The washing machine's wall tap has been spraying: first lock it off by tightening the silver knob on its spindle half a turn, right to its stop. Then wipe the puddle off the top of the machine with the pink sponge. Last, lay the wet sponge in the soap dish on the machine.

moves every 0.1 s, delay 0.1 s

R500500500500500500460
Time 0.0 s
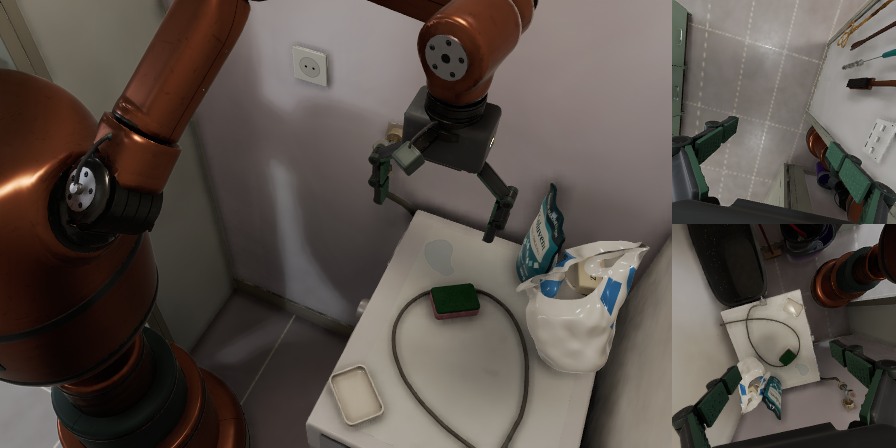C551 R532648374500600500410500543138e472589436 L251648589500600500590500457138e267605504

R499502504501501500460
R498505510502502500460
R496511522504504499460
R494516535506505499460
R492522547507507499460
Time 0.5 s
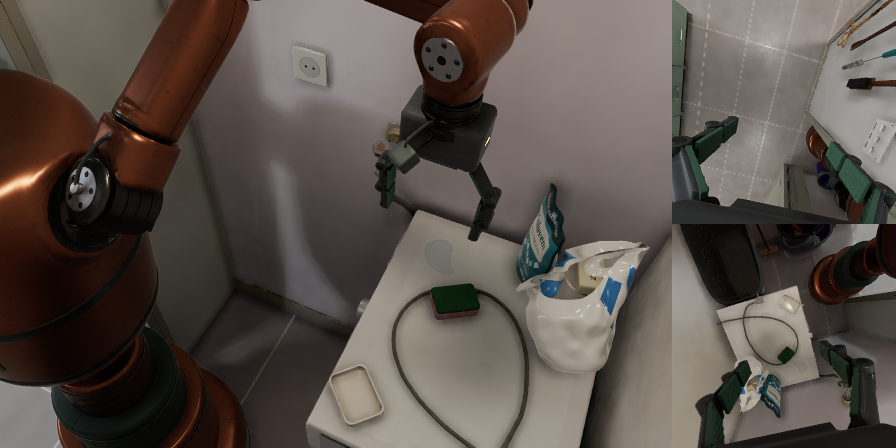C551 R531650379501600504411499546104e469590439 L251648589500600500590500457138e267605504

R491526556509509499460 L499500500
R490529560510510498465e475511529
R490529562511510498500e473510528
R489529562511510498500e472510527 L500499499
R489529562511510498500e472513527
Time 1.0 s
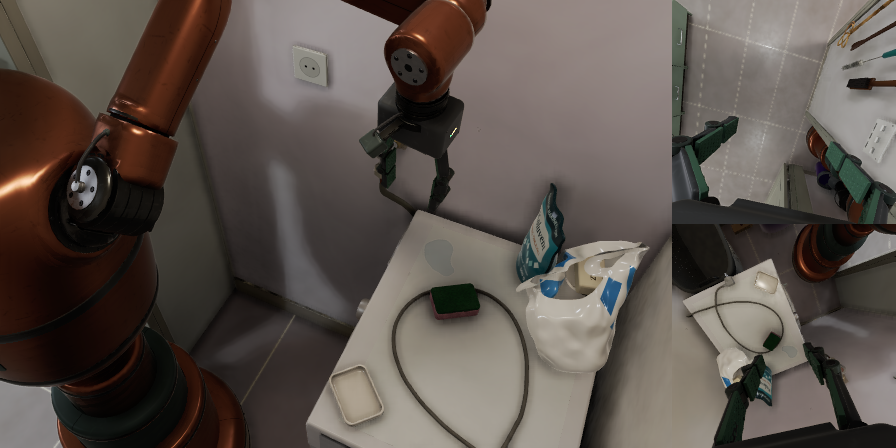C551 R527662404505598517418495557060e460595451 L251648589500600500590500457138e267605504

R490529562511510498500e471514526
R490529562511510499500e470515525
R490529562511510499500e470515523
R489529562511510499500
R489529561511510498500
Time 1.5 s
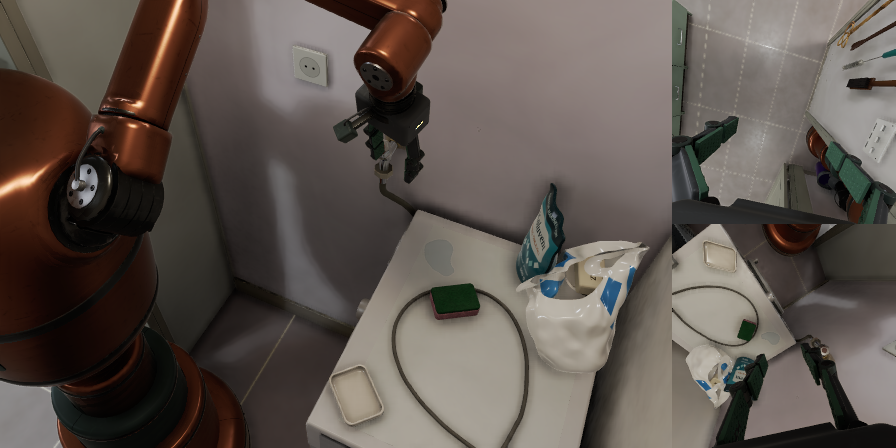C551 R523673427510595529426488567060e450600460 L251648589500600500590500457138e267605504

R489529562511510498500
R490529562511510498500
R490530562511510498500e465520517
R492531557509509498500e468520515
R495533551508507499500
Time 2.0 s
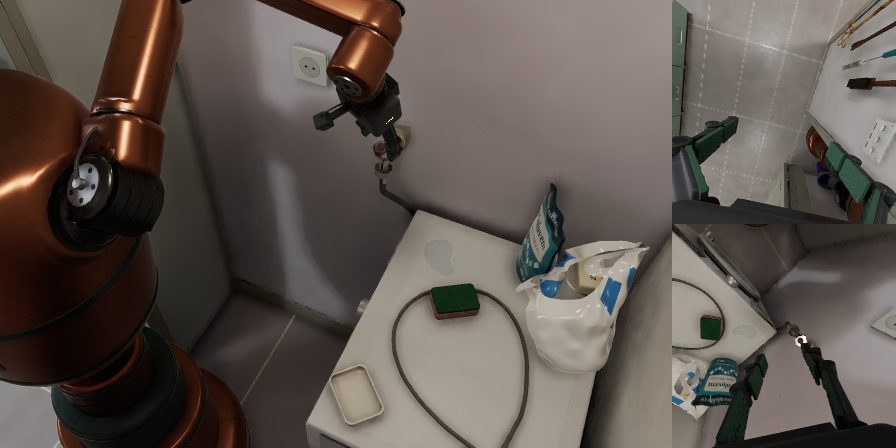C551 R519686454518589541436479574060e435609469 L251648589500600500590500457138e267605504

R499530539506505499500
R501525526
R503516513
R502509506
R501504502
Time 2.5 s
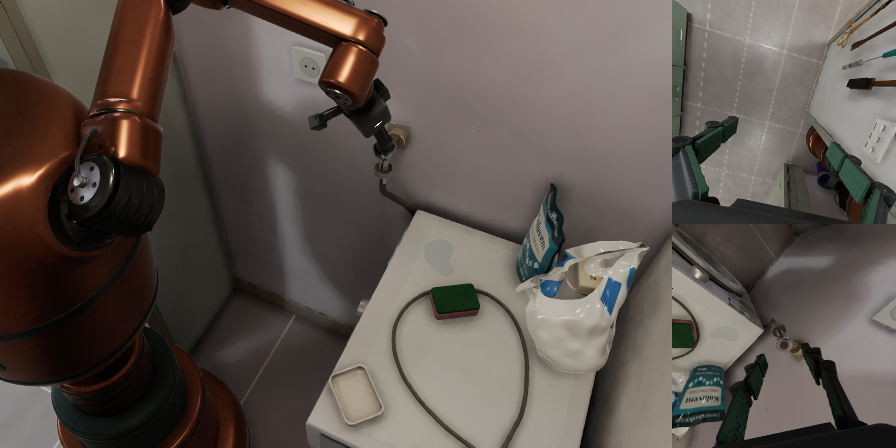C551 R519696467522587545440475576060e429616474 L251648589500600500590500457138e267605504

hold
hold
hold
R502506502
R503512506
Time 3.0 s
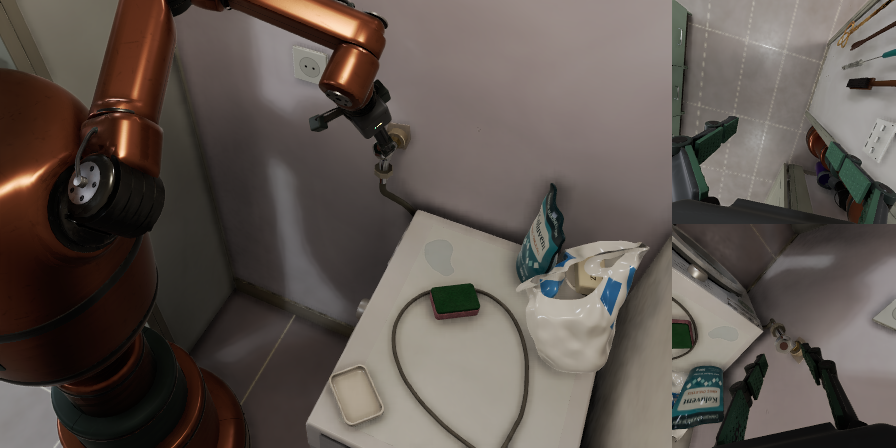C551 R519697468522586545440475576060e429617474 L251648589500600500590500457138e267605504

R505522511
R506527514
R507529515
R506526514
R505522511e505512503
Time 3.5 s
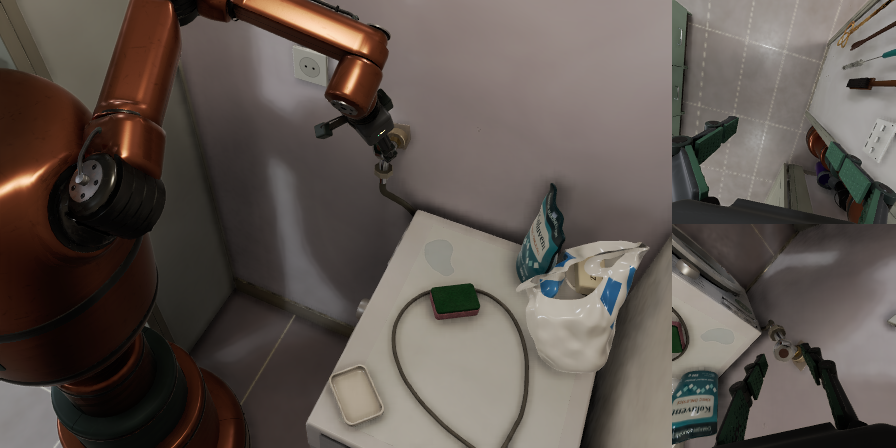C551 R521707473521587545440475576060e431623476 L251648589500600500590500457138e267605504

R504518509
R503512506
hold
hold
R500500499500500500460
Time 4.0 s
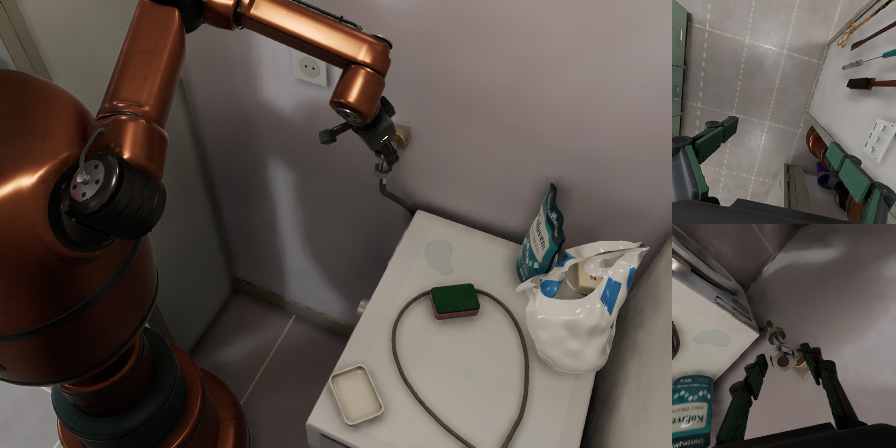C551 R522712476522586545440475576060e432627477 L251648589500600500590500457138e267605504

R500500499500500500460
R500500499500500500460
R500500499500500500460
R500500499500500500460
R499499500500500500490
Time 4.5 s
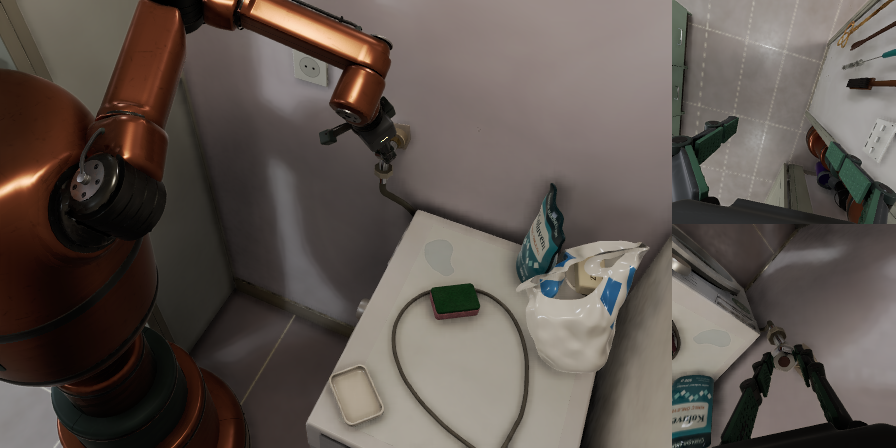C551 R522713476522587545440475576039e432627477 L251648589500600500590500457138e267605504

R499499500500500500490
R499499500500500500490
hold
hold
R500499500502508505500
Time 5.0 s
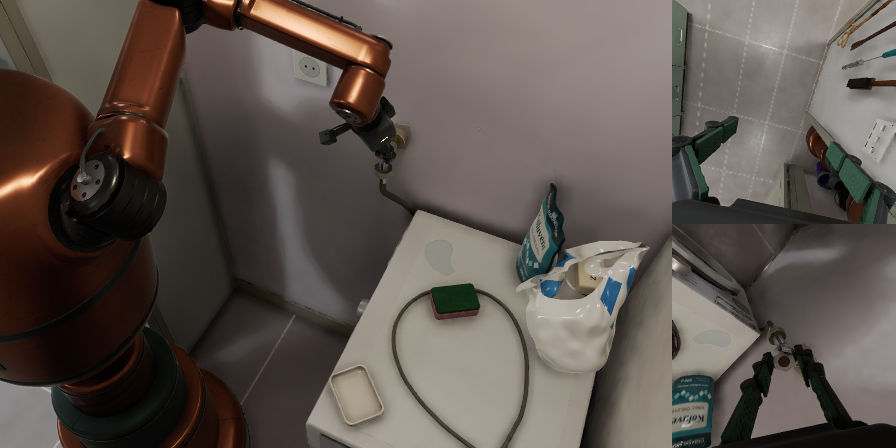C551 R522713476522587545440475576038e432627477 L251648589500600500590500457138e267605504

R500499500505518510500
R500499500508533517500
R500499500511544523500e503484495
R500500500513553528500
R500500500514558530500
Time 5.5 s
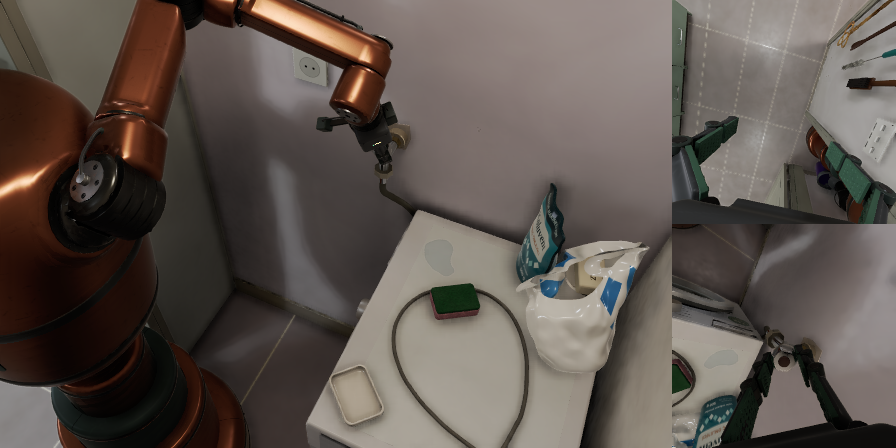C551 R522713476522587545485457589038e433623476 L251647589500600500590500457138e267605504

R500500500515561532500e502495498
R500500500515562532500
R500500499515562532500e499503501
R500500499515562532500e500500500
R499500499515562532500
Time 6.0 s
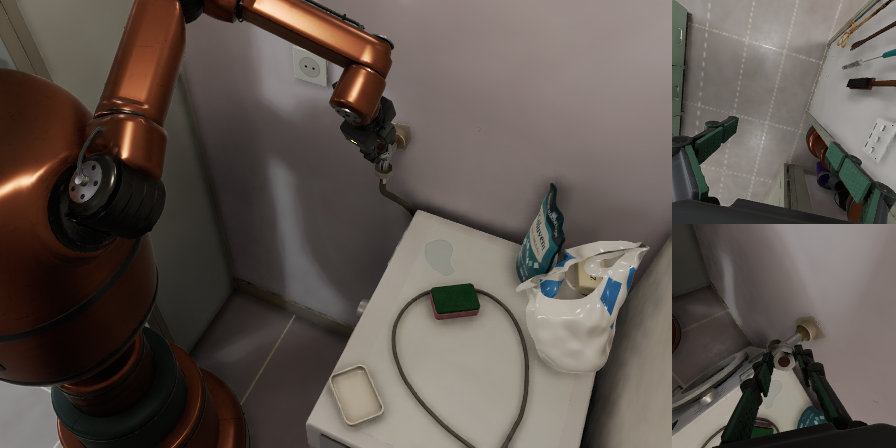C551 R522712476522587545572455552038e434621475 L251648589500600500590500457138e267605504

R499500499515562532500e500498499
R499500499515562532500e501500499
R499500499515561532500
R499500499515560531500e500504501
R499500499514556530500
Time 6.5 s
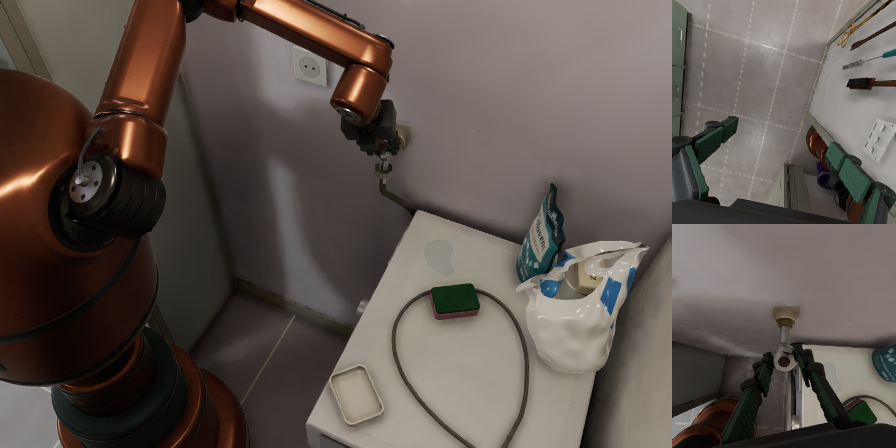C551 R523712476522587545594493468038e434620474 L251648589500600500590500457138e267605504

R499500499513550526500
R498500499511543523500
R498500499509534518500e501495498
R498500499507527514500e498502501
R498500499505519510500e496509504
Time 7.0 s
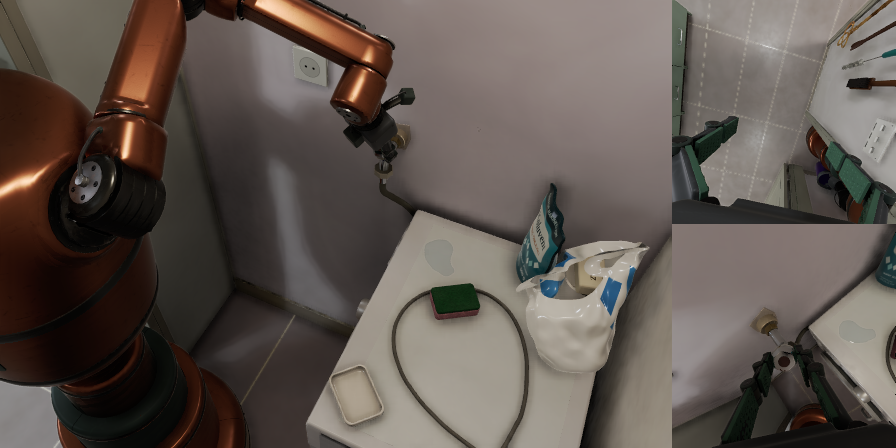C551 R523712476522587545559525423038e434619474 L251647589500600500590500457138e267605504

R498500499503514508500
Re498508503
R499500500502508504500
hold
R499500500
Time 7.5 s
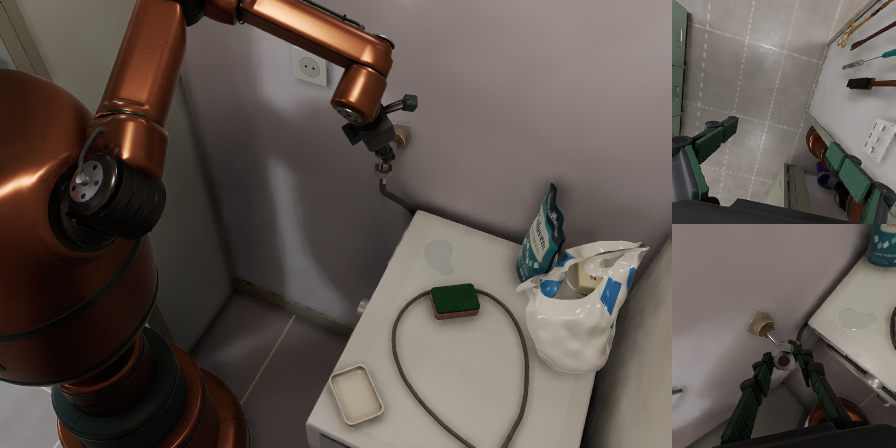C551 R523713476521587545550530419039e433623475 L251647589500600500590500457138e267605504

hold
hold
R499500500501504502534
hold
hold
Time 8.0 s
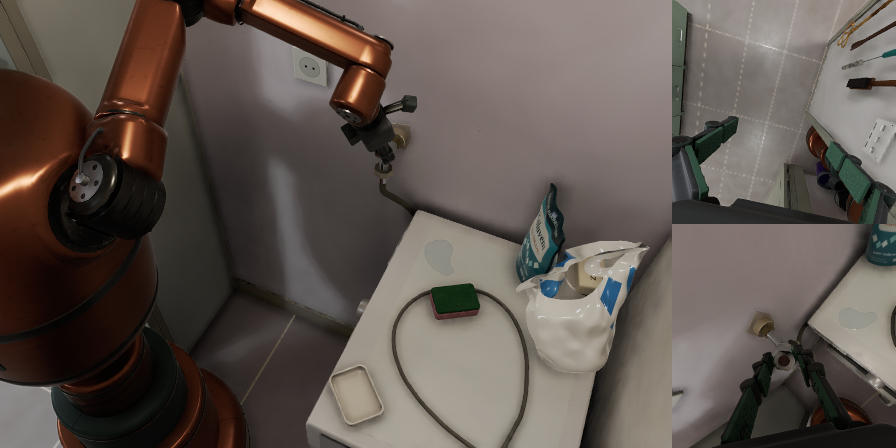C551 R522713476522587545548531418044e433623476 L251648589500600500590500457138e267605504

hold
hold
hold
hold
hold
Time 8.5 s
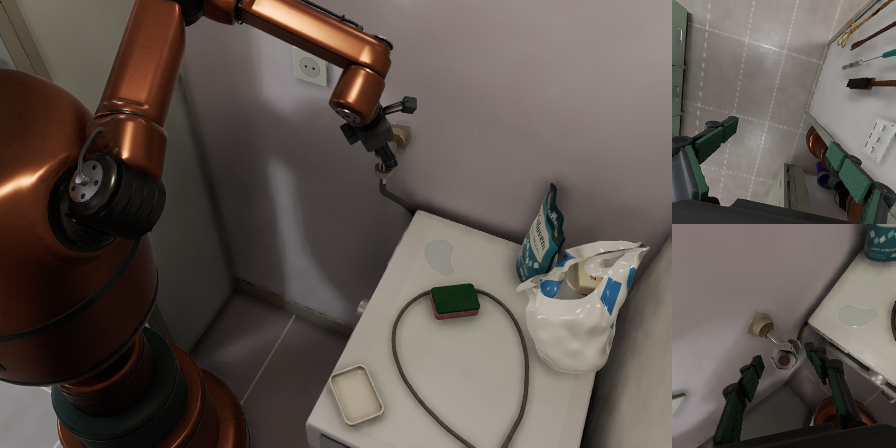C551 R522713476522587545547531417073e433622475 L251648589500600500590500457138e267605504

R499496498
R498490494
R496480488
R495472481499500500500
R499474473498501501520
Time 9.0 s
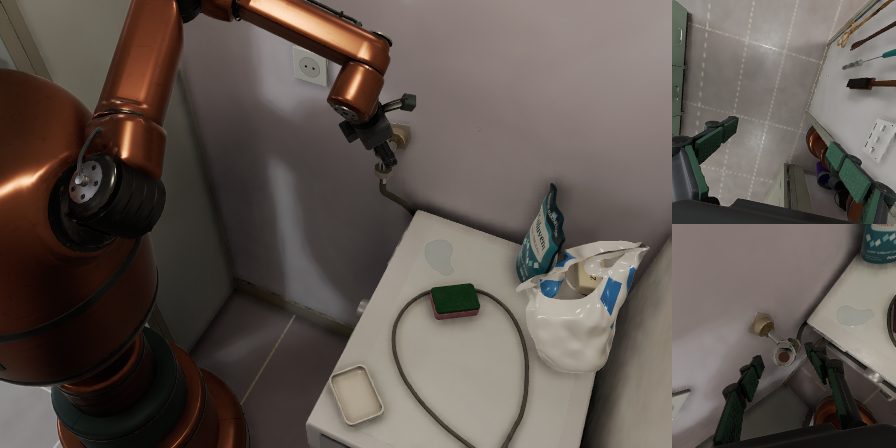C551 R521708473522587545547531417073e432619474 L251648589500600500590500457138e267605504

R507484467496504501500
R517502461494506502500
R527518456492508502500e532510499
R533529452491510503500
R537533450490511503500
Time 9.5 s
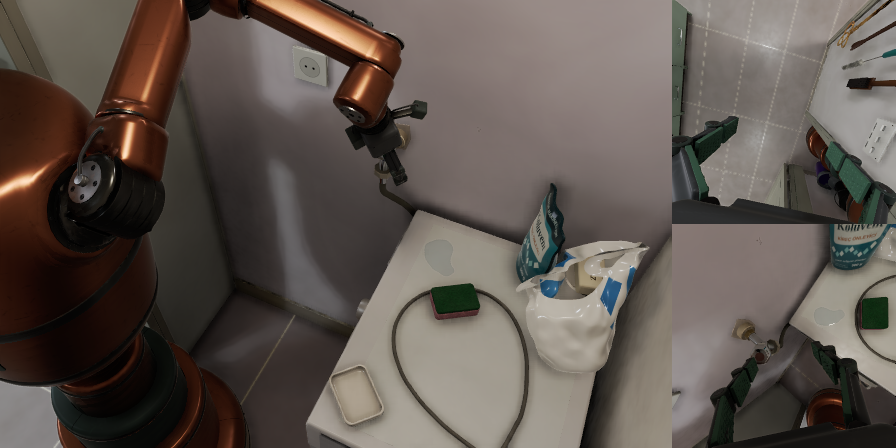C551 R528708457523591536539525411093e441620473 L251648589500600500590500457138e267605504

R537534449490512502500
R537534449489511502500
R537535448489511502500
R537535448489511502500e543533491
R537535448490511502500e542536489
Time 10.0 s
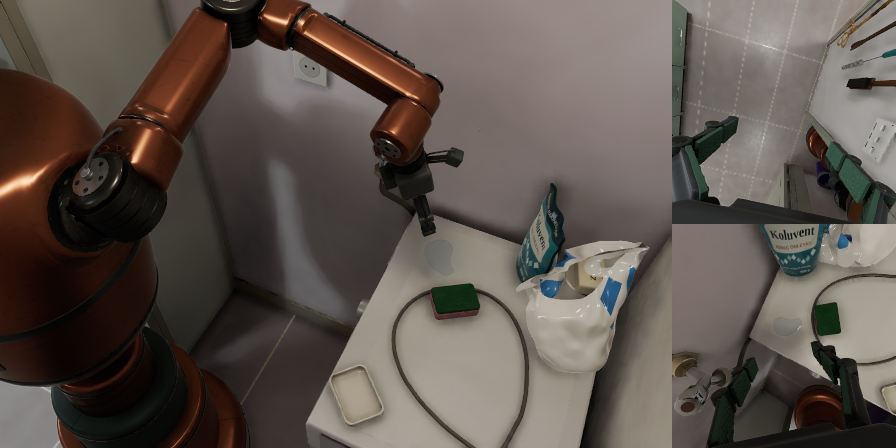C551 R542721438523595520524514404093e456630472 L251648589500600500590500457138e267605504

R537535449490511501500e541536486
R533538455491510501500
R527543464492508501500
R517542476495506501500
R509535487
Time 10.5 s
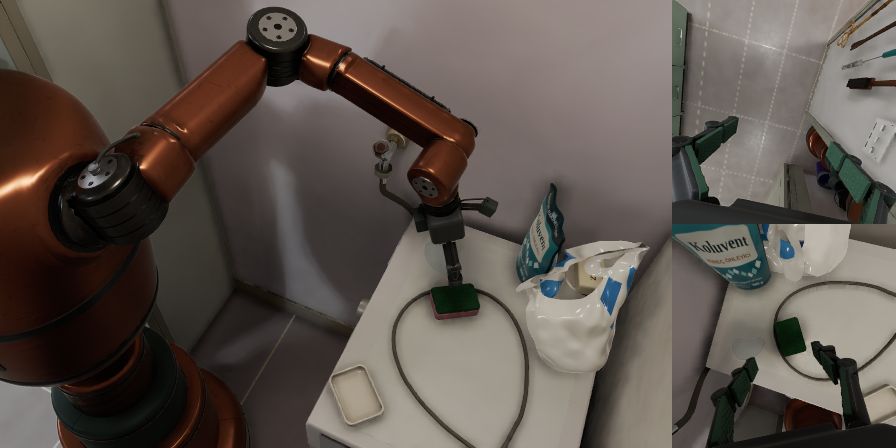C551 R556739418522598503510501400093e475649465 L251648589500600500590500457138e267605504

R503523494
R500513498
hold
hold
hold
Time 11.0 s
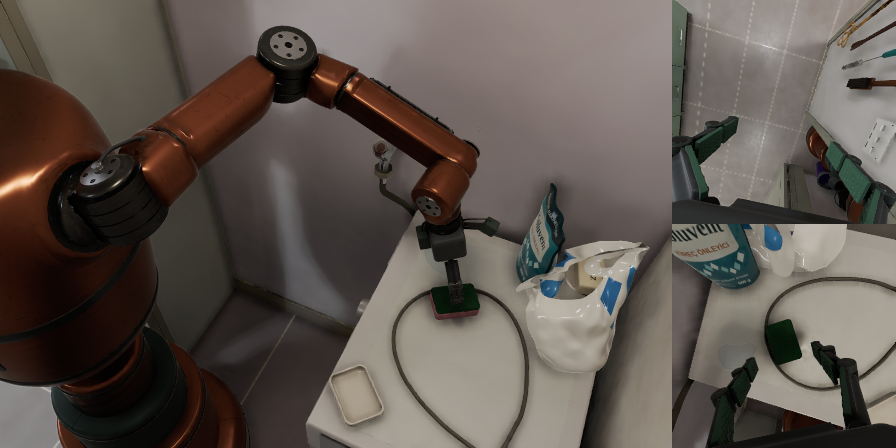C551 R557745417522598502508500400093e477653465 L251648589500600500590500457138e267605504

hold
R502507500500499500494
R504515501500498500500
R507528501500497500500e507516495
R509537501500496500500e510522492
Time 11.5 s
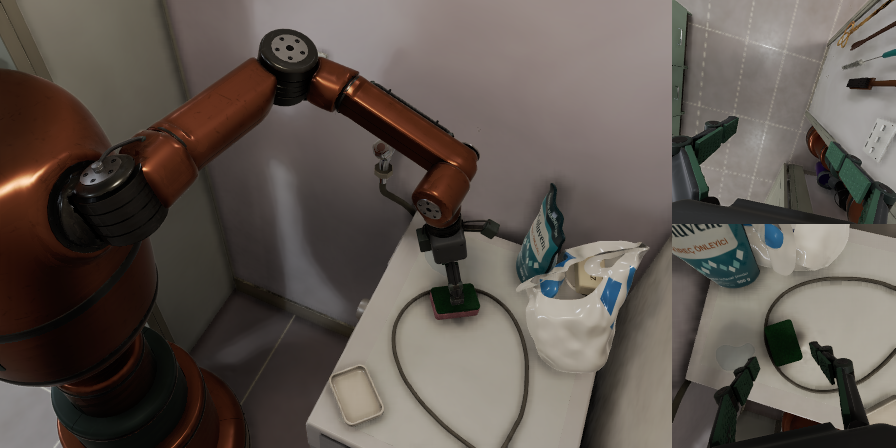C551 R558749417522598502510500401087e478656464 L251648589500600500590500457138e267605504

R509540500e509524492
R509537500500498499500e508524492
R507531501500499499500
R506525501
R504516501
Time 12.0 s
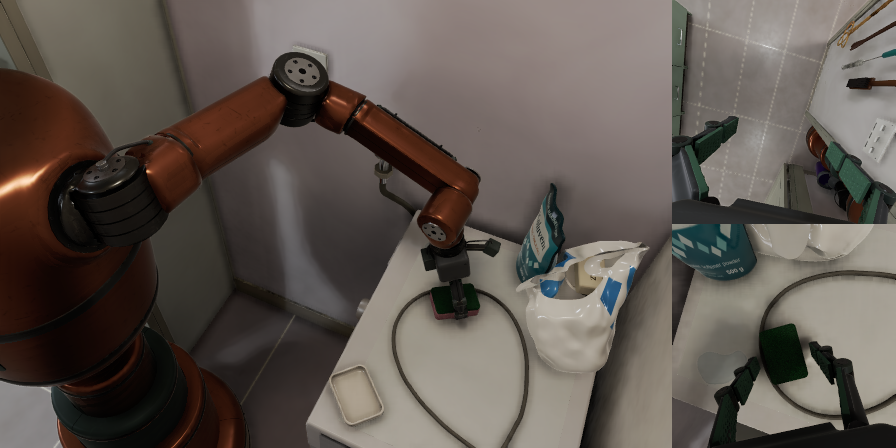C551 R562763417522597503513500401087e481664461 L251647589500600500590500457138e267605504

R502508500
hold
R500499499500500500463
hold
hold
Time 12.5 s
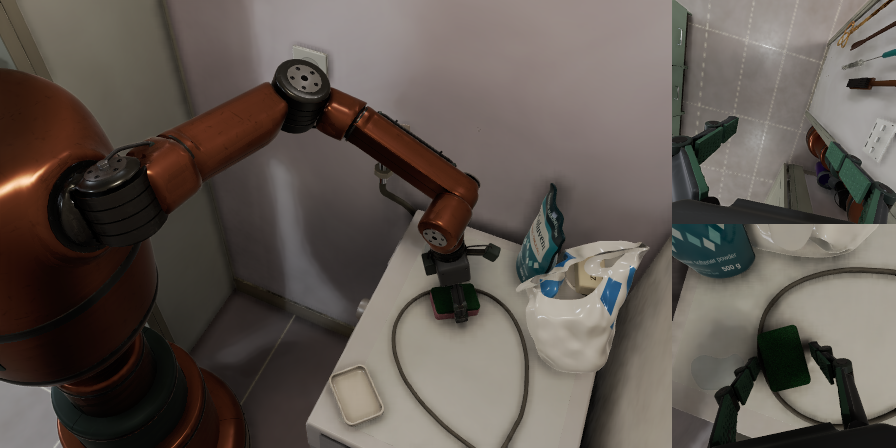C551 R562766417522597503513500401084e481667460 L251648589500600500590500457138e267605504

R500500500
hold
hold
hold
hold
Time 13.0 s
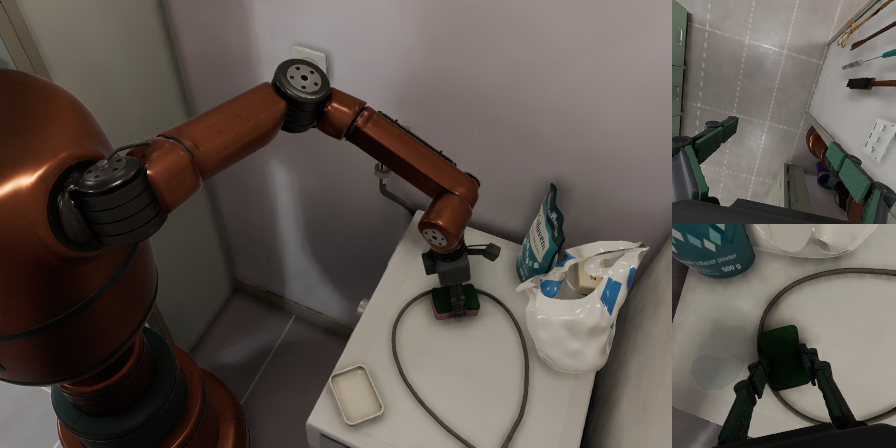C551 R562766417522597503513500401051e481667460 L251648589500600500590500457138e267605504

hold
hold
R500494500500500500497
R500486500500499500496
R499475504500497500509
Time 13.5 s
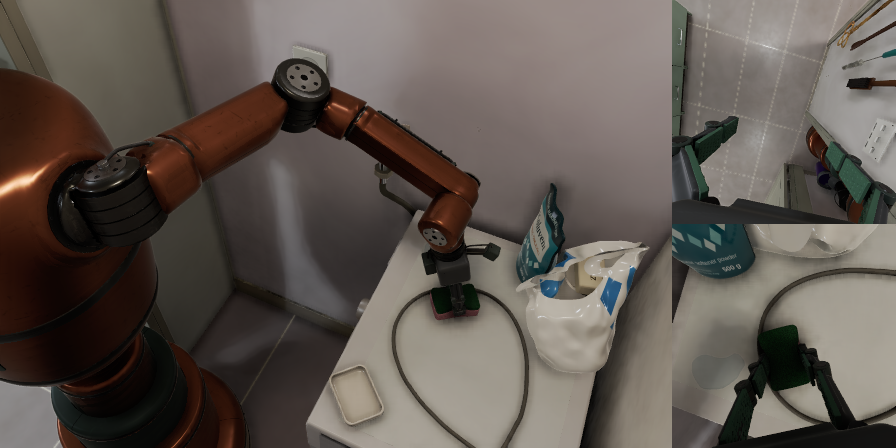C551 R562764417522597503513500401048e481666461 L251648589500600500590500457138e267605504

R498470509500493500500
R495475520500486500500
R493485530500478500500e491485508
R489495541500470501500
R488499548500465500500
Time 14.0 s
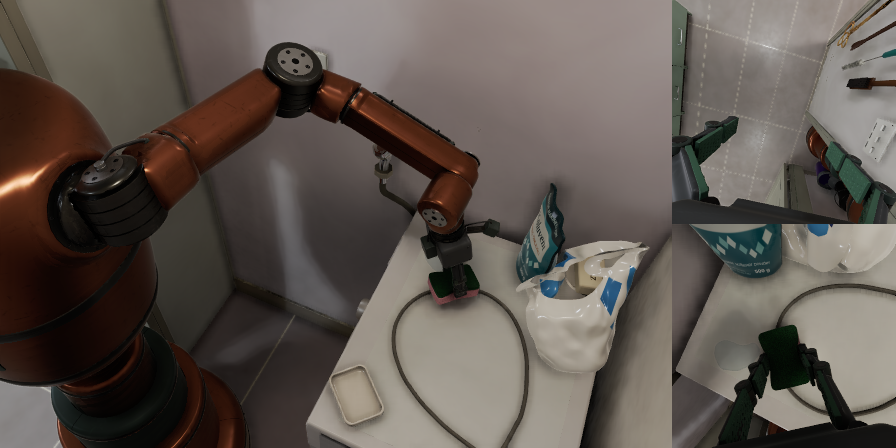C551 R560756424522597507530500405050e479661463 L251648589500600500590500457138e267605504

R487500552500462500500
R487500554501461500500
R487500554501461500500
R487502552500463500500
R489506545500467500500e486514507
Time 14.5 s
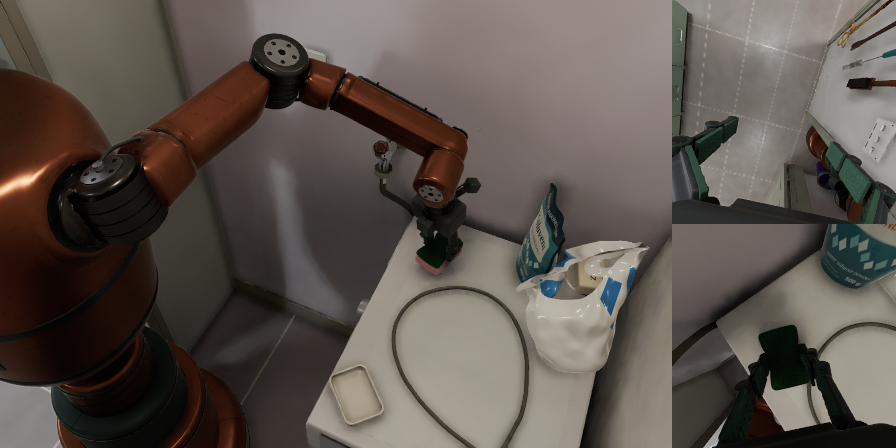C551 R555756446515597517576500435050e472659467 L251648589500600500590500457138e267605504

R490511537500473501500e490518504
R493518524500482501500
R496523515501489500500
R499525505
R500522502
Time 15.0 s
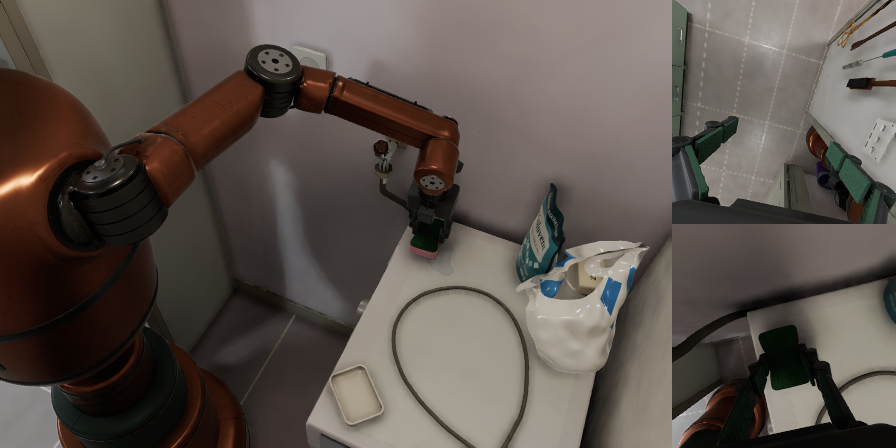C551 R552763459508598520593500462050e469667469 L251648589500600500590500457138e266605504

R500514500
hold
hold
hold
hold
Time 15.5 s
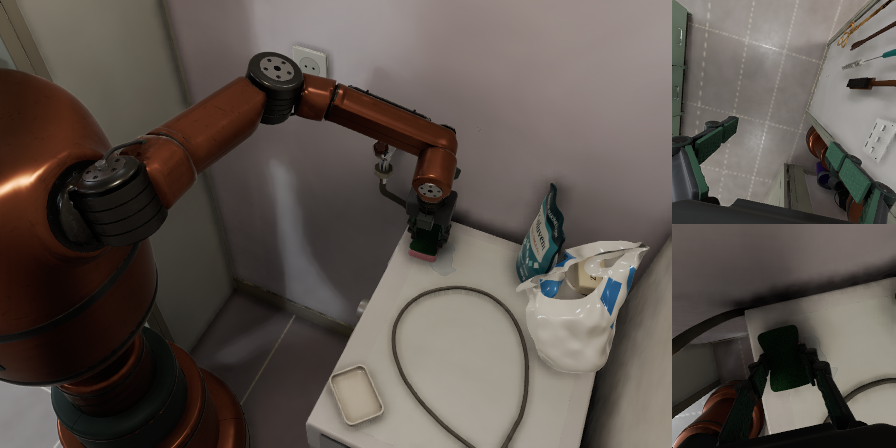C551 R552766459509597521593500462050e469669468 L251648589500600500590500457138e266605504

R507502497
R514502494
R523502490
R529501487
R531501484
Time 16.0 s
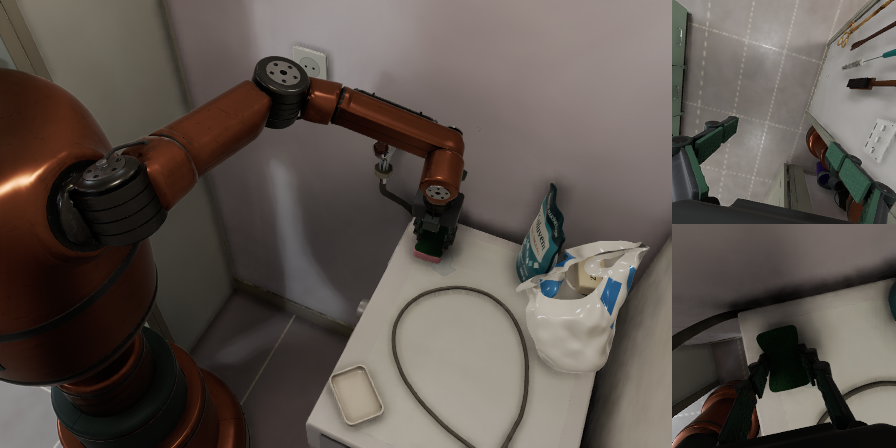C551 R557766457508597521593500462050e474670465 L251648589500600500590500457138e266605504

R528501482
R518501477e519501486
R506501473e511498492
R492501475e500496501
R482501481e492495507
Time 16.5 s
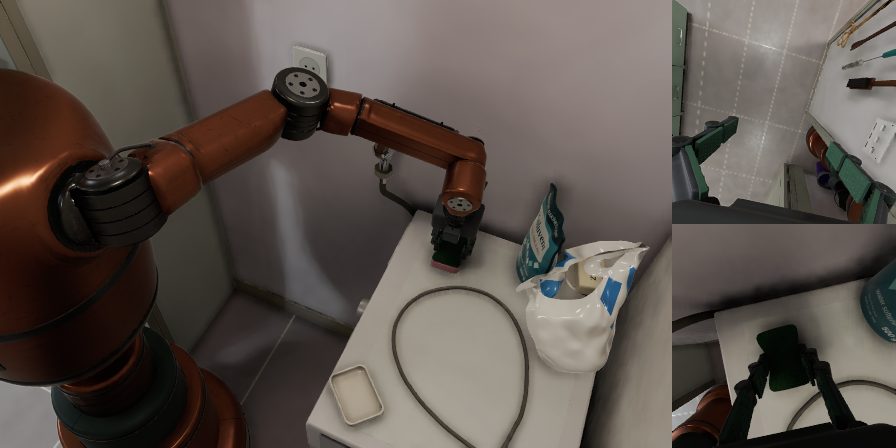C551 R564766448509597521593500462050e481671460 L251648589500600500590500457138e267605504

R474502493
R470501503
R468501510
R468500511
R475494508
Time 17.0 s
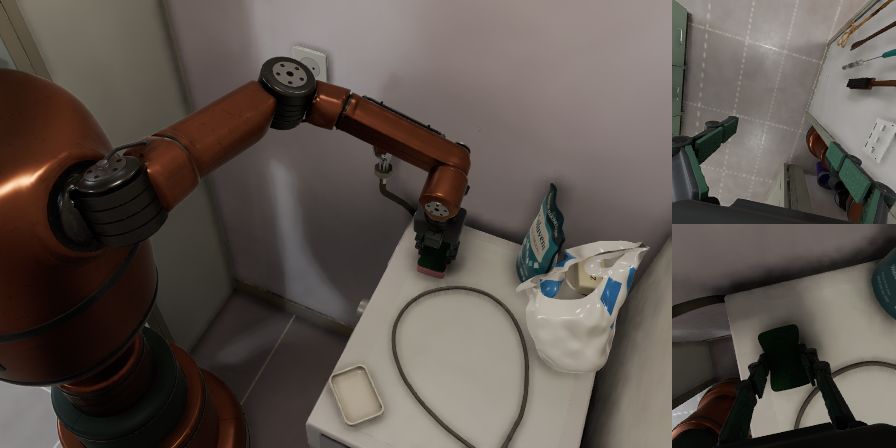C551 R553766449510597521593499462050e473668466 L251648589500600500590500457138e266605504

R482486503
R488477494500499501500
R490471486500497501500
R487476472500494501500e502482501
R482483461500491501500e508487497
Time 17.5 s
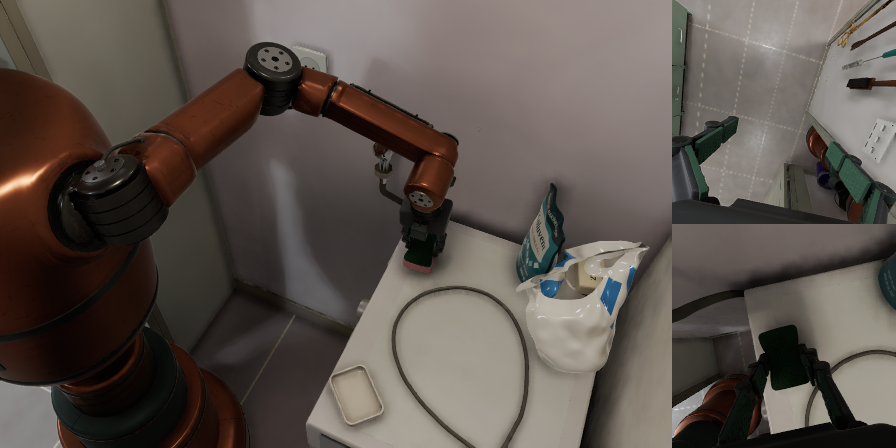C551 R547759447509597521593500464050e469664469 L251648589500600500590500457138e266605504

R477493449500487501500e512493494
R474496442500485501500e517498490
R472498438500484500500
R471498437500484500500
R471498437500483500500
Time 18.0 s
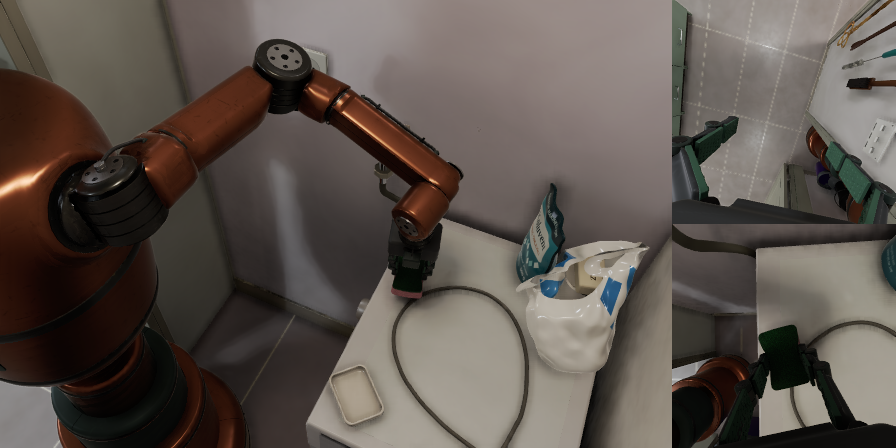C551 R536756423504597523599499484050e475662465 L251647589500600500590500457138e267605504

R471498437500483501500
R472498437500483501500
R472499437499484501500e528515475
R473499441499484500500
R475498447500486500500
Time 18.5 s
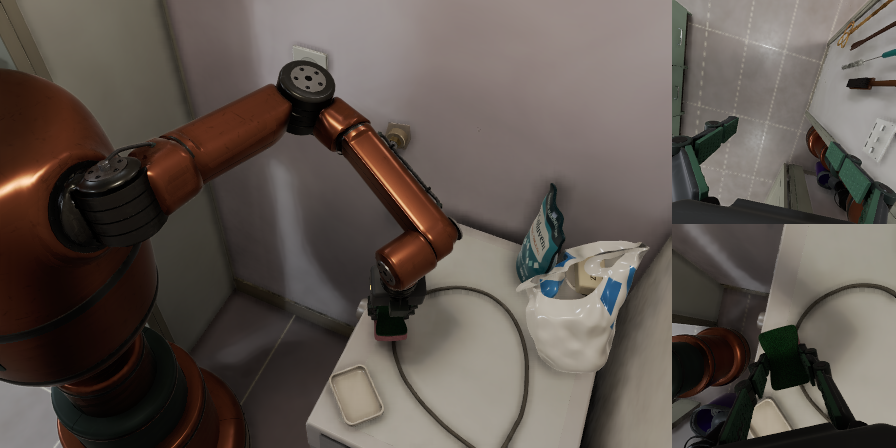C551 R525755399499597523600500506050e484666458 L251647589500600500590500457138e267605504

R480499459500489501500
R487499471500492501500
R493500483
R496500491
R498499496499499500500
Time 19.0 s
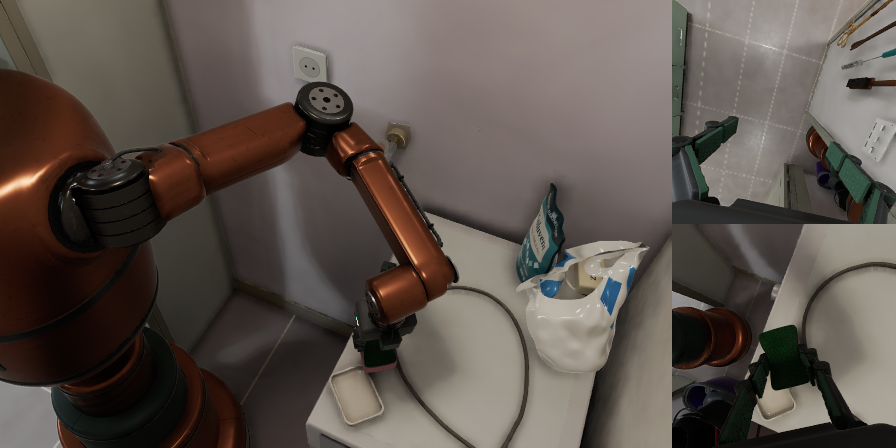C551 R519755385496597523598500519050e492671450 L251647589500600500590500457138e267605504

hold
hold
hold
R498500494500498500500
R494500486500496500500
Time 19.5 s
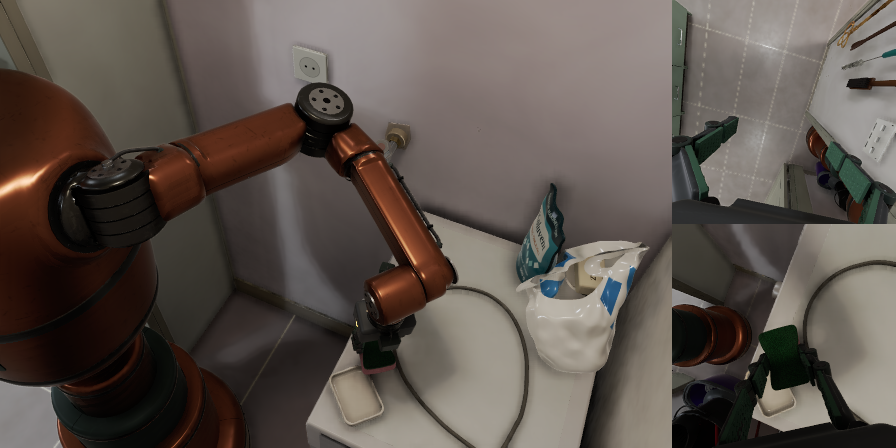C551 R518755384495598522598500520050e492672450 L251648589500600500590500457138e267605504

R488499473500493500500
R483499462500490500500
R480500457501488500500
R480503457500488500500
R484508467500491500500
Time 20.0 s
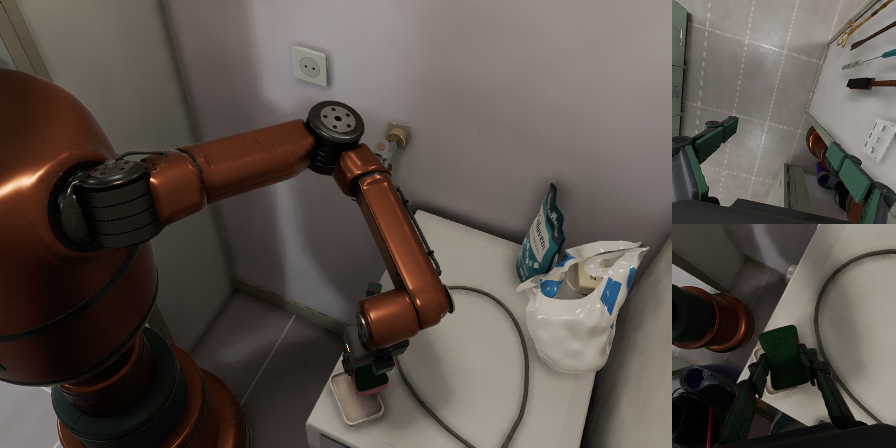C551 R513755372493597521595500532050e497676442 L251648589500600500590500457138e267605504

R489514478500494500500
R495518489
R498521496
R500520499
R500518500
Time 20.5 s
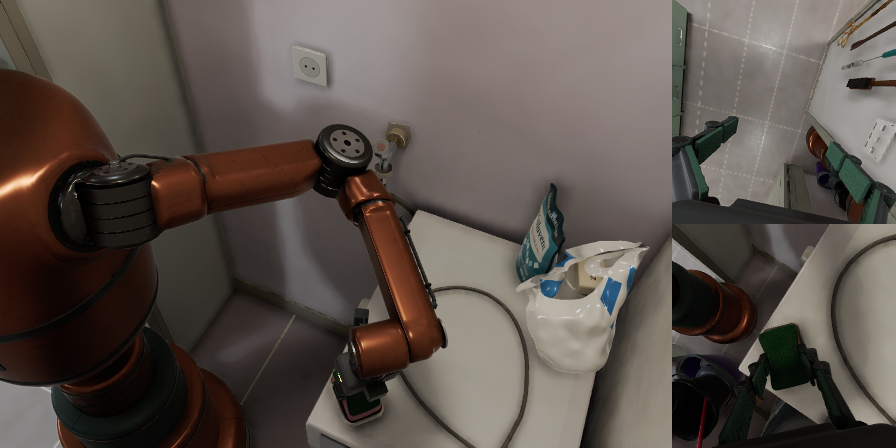C551 R509761364492597521592500538050e500683435 L251648589500600500590500457138e267605504

R500512500
hold
hold
hold
R500501500500500500532
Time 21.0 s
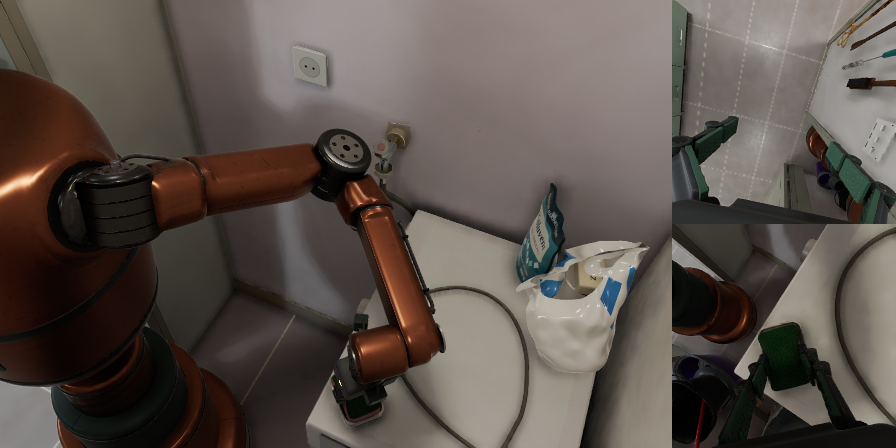C551 R509765364492597521592500538050e499685434 L251648589500600500590500457138e267605504

hold
hold
hold
hold
hold
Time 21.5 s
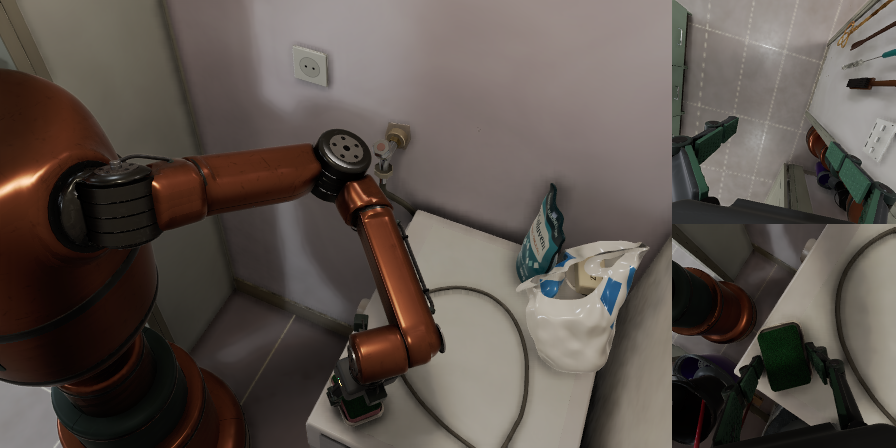C551 R509765364492597521592500538078e499685435 L251648589500600500590500457138e267605504

R500499499
R500494498
R501486497
R502474495
R503463492
